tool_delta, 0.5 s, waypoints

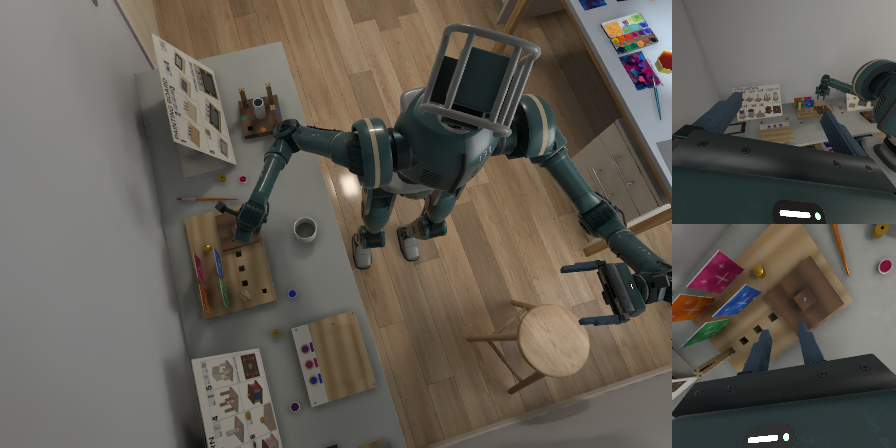R -262 1400 417, -31 95 4, 18 2 98, 36. L 548 994 161, -99 7 -9, -7 24 97, 110. Base. Camera 1571, 2 95 30, 100 -3 0

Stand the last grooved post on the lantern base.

R461316500517510451500 L500500500 B500500500
